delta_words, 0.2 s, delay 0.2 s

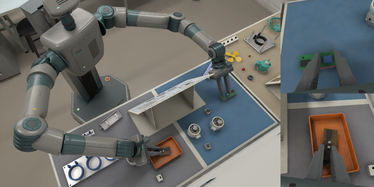R 48 990 215, 60 79 13, 22 0 -97, 15. L 455 986 539, 33 75 -57, -87 0 -49, 32. Base. Camera 1029, -4 87 48, 100 4 0

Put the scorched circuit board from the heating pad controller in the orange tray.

R down 12 tipaway 0 close 15 L right 1 down 10 near 2 tipaway 0 B500500500
